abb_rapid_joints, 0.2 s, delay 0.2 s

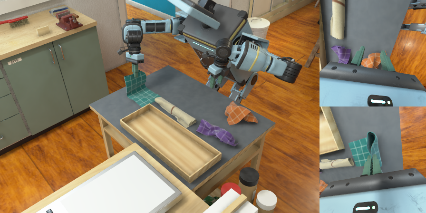R joints 130 34 -79 94 90 -86 63, 592 -119 963, 25 21 -94, 0 -98 -22, 3. L joints 150 69 -88 120 -62 100 -34, 400 296 1011, 0 -17 -99, -100 1 0, 46. Torso joints 308. Base. Camera 1408 1125 1890, -48 -62 -62, -76 65 -6
T_ROB_R: MoveAbsJ [130.1,33.5,-79.3,93.7,89.7,-85.9,62.7], vmax, fine, tool0;
T_ROB_R: g_MoveTo 2.9;
T_ROB_L: MoveAbsJ [150.5,68.9,-88.2,120.1,-61.5,99.8,-34.2], vmax, fine, tool0;
T_ROB_L: g_MoveTo 46.1;
Set_torso [308.1];
Set_base [0.0,0.0,0.0];

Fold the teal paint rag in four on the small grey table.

T_ROB_R: MoveAbsJ [135.0,22.3,-85.5,87.5,87.8,-91.4,65.7], vmax, fine, tool0;
T_ROB_R: g_MoveTo 4.8;
T_ROB_L: MoveAbsJ [150.5,68.9,-88.0,120.0,-61.5,99.9,-34.2], vmax, fine, tool0;
